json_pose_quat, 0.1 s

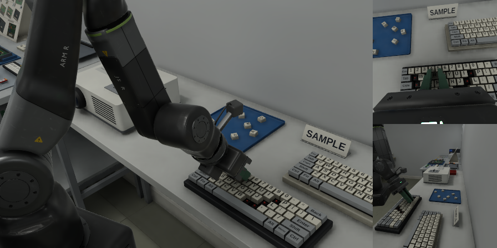R 366 -271 50, 56 -19 -80, -32 -95 0, 15. Camera -225 -534 573, 72 46 -52, 49 -87 -10
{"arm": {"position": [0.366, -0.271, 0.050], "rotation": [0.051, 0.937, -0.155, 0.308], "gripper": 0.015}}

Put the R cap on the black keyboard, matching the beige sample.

{"arm": {"gripper": 0.030}}
